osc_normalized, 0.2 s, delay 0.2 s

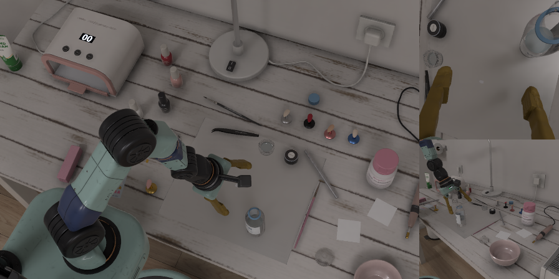R 321 -179 820, 28 -28 -92, -94 10 -32, 100. Camera -107 -444 1995, 39 27 -88, 41 -91 -10

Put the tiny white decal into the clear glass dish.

[0.008, -0.005, -0.007, 0.091, 0.089, -0.001, -1.00]
